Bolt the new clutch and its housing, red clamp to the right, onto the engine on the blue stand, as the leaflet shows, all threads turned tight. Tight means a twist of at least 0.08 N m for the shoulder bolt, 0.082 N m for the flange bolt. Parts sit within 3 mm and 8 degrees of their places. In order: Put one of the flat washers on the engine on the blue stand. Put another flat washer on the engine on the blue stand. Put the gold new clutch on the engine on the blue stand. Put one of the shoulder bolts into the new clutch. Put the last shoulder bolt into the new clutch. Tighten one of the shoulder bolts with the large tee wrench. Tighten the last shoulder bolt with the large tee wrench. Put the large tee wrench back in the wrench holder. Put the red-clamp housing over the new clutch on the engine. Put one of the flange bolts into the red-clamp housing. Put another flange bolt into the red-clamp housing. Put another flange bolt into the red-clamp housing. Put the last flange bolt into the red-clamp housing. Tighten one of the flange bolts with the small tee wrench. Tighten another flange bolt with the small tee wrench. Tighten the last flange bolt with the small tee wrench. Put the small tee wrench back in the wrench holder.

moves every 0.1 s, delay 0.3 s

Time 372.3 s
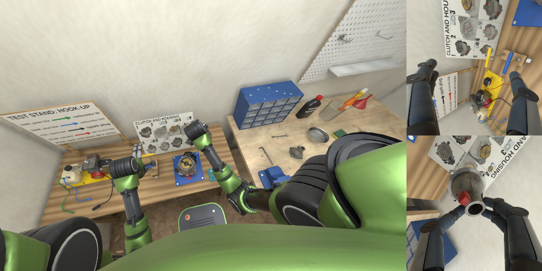C558 R487664368473563573422441522026t500477645i512522646m488519646e539654270 L416671323479564573518576438126t500575645i512426647m488426647e447654216 E488558

R498501495500496496500
R495502491499492492500
R492505487499489489500
R492506487499489489500
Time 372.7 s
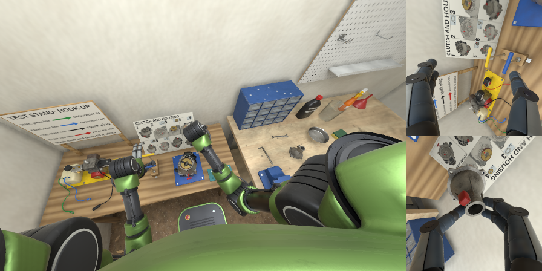C558 R487664367473563573421443521026t500477645i512522646m488519646e539654270 L416671323479564573518576438126t500575645i512426647m488426647e447654216 E488558

R492508487499489488500
R492508488499488488500
R493508488498488487500
R492507488497487487500
